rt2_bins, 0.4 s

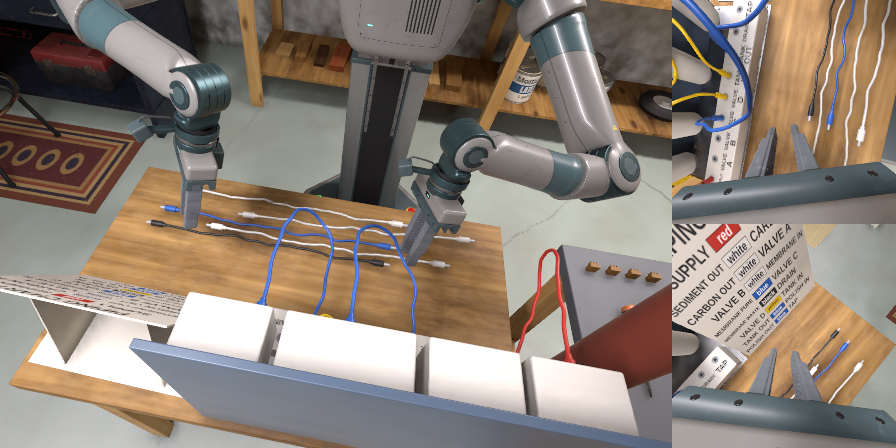R 597 -339 194, 22 -22 -95, -84 -54 -7, 26. L 551 93 124, 26 -16 -95, -93 -32 -20, 26. Base. Camera 1005 -24 800, -59 -5 -80, -17 98 6

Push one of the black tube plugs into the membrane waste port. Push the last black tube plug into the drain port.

0 92 62 84 120 133 65 203 104 102 115 183 161 104 202 128 128 128
